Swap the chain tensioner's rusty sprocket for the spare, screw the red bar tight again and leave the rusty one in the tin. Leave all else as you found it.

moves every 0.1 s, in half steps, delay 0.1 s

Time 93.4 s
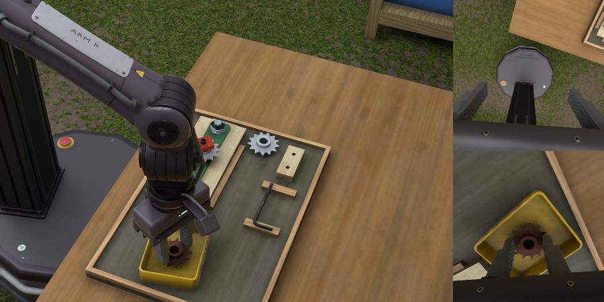C547 R485734414500600500428500431038e426620428 L479665547500600500486500401110e469552612

R500446507
R510430525
R524430548
R541454573
R555484593e558494508
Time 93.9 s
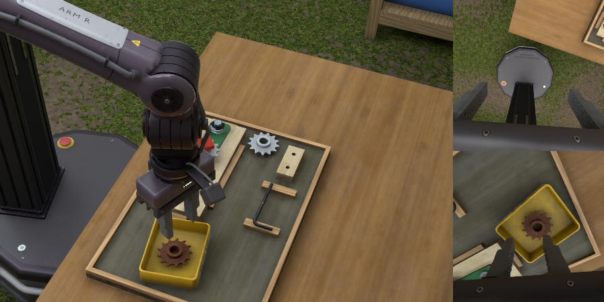C547 R488721419500600500428500431038e422617427 L479665547500600500486500401110e469552612

R559498601
R559500601
R555500601
R553498600
R555496601
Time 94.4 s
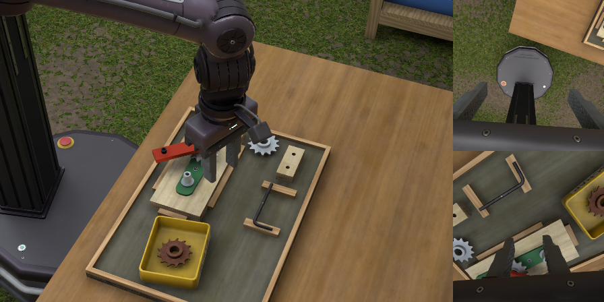C547 R504719446500600500428500431038e439617431 L479665547500600500486500401110e469551612

R556498599e579504543
R554506595e578504549
R550514586
R530522557
R512526526
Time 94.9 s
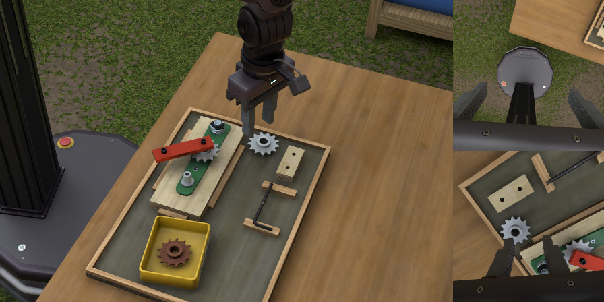C547 R520721472500600500428500431038e460619443 L479665547500600500486500401110e469551612

R500516507 L496498500
hold
R497498501
hold
hold
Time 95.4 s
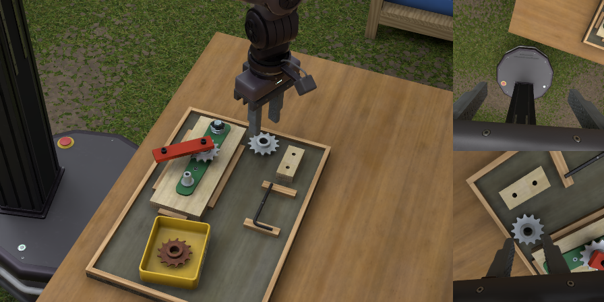C547 R521724475500600500428500431038e462621446 L479665547500600500486500401110e469551611

hold
hold
R497500501
hold
hold
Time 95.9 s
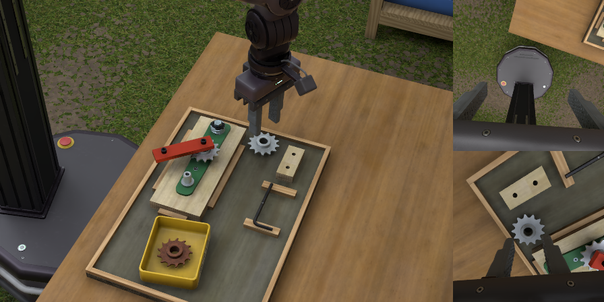C547 R521725475500600500428500431038e462621446 L479665547500600500486500401110e469551611

hold
R498510503
R498522503
R499530502
R499532502
R499528502
